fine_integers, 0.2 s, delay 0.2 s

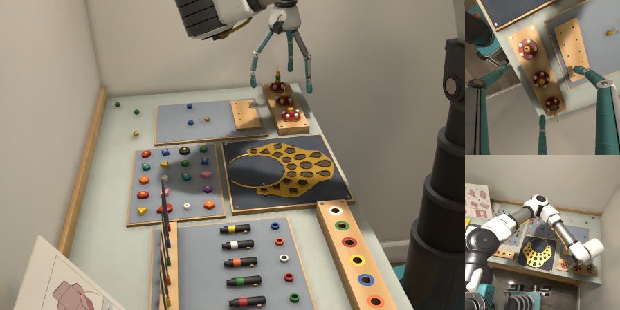R -430 -261 91, -1 0 -100, -89 -46 1, 155, tips 0 -88 200, 71 41 201, -71 41 201. Base. Camera 787 -716 658, -83 21 -53, 27 96 -4
-43036,-26078,9085,26791,-16289,-92,15531,0,-8783,20044,7136,4116,20096,-7107,4083,20075,0,0,0

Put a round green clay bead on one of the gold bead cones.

-42830,-26140,9557,26874,-16178,-86,17240,0,-9054,19959,7897,4547,19990,-7857,4508,19968,5,1,1
